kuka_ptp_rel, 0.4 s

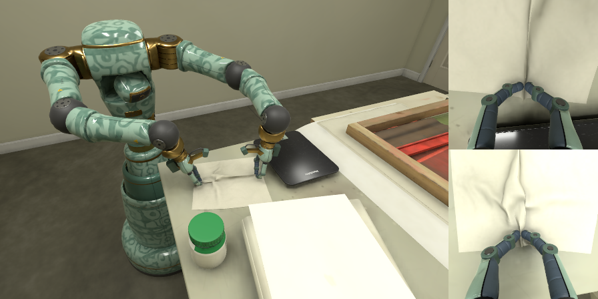R joints 85 -2 -86 58 87 -68 68, 473 135 864, 6 38 -92, 99 -17 -1, 0, tips 0 -8 98, 0 2 98. L joints 85 44 -80 54 94 -87 -2, 503 292 861, -3 -20 -98, -99 17 0, 0, tips 0 7 95, 0 -4 94. Torso joints 320. Camera 949 43 1332, -75 26 -60, 35 94 -2

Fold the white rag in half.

R: PTP_REL {A1 0.00, A2 0.04, A3 0.00, A4 0.07, A5 -0.01, A6 0.00, A7 0.03}
L: PTP_REL {A1 0.00, A2 0.03, A3 0.00, A4 0.07, A5 0.00, A6 0.00, A7 0.05}
L: GRIP(30.2)
L: SET_thumb({thumb_x 0.0, thumb_y 13.6, thumb_z 1.9})
L: SET_index({index_x 0.0, index_y -14.3, index_z 3.6})
